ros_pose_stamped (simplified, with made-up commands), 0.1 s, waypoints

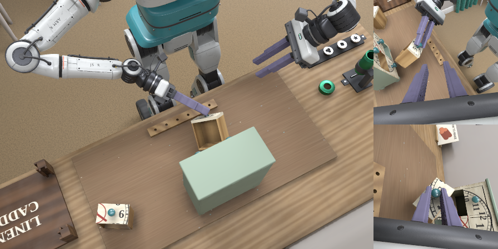R 448 -102 139, 71 63 -32, 53 -17 83, 20. L 448 74 264, -23 -63 -74, -94 34 0, 35. Base. Camera 888 -368 1147, -38 18 -91, 44 90 -1
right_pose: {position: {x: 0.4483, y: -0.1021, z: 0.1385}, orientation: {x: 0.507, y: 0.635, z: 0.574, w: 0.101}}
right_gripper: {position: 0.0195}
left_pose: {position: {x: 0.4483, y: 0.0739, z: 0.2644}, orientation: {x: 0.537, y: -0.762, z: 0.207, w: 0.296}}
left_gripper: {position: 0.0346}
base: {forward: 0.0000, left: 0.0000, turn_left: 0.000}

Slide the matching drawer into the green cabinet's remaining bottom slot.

right_pose: {position: {x: 0.4460, y: -0.1280, z: 0.1233}, orientation: {x: 0.426, y: 0.684, z: 0.567, w: 0.171}}
right_gripper: {position: 0.0000}
left_pose: {position: {x: 0.4484, y: 0.0735, z: 0.2644}, orientation: {x: 0.536, y: -0.764, z: 0.210, w: 0.292}}
base: {forward: -0.0003, left: 0.0000, turn_left: 0.000}
